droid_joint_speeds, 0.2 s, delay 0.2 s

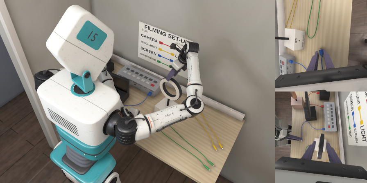R joints 90 35 -66 71 -85 98 -42, 574 -175 1103, 6 33 -94, 98 -18 0, 48. L joints 76 -9 -116 102 -142 81 44, 361 -116 822, 52 -14 -84, -85 -17 -50, 23. Torso joints 407. Base. Camera -405 -581 2049, 58 38 -72, 56 -82 2

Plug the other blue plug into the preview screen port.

[0.00, 0.00, 0.00, 0.00, 0.00, 0.00, 0.00, 0.63, -0.03, 0.00, -0.04, -0.07, -0.03, -0.06, -0.02, 0.82, 0.000, 0.000, 0.000, 0.00]
